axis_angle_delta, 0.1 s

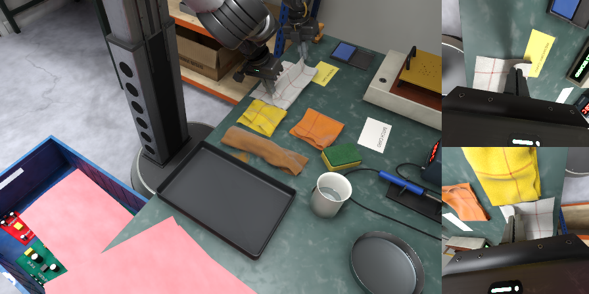R 343 79 68, 30 24 -92, -95 7 -29, 2. L 350 312 62, 31 7 -95, 95 -1 31, 2. Base. Camera 637 -634 741, -35 51 -79, 83 56 0

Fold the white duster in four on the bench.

right position: -1.2 0.0 -1.0; rotation: -0.23 -0.67 0.71 3.5; gripper: 0.0
left position: -1.2 0.1 -1.0; rotation: -0.19 -0.98 0.00 1.4; gripper: 0.0
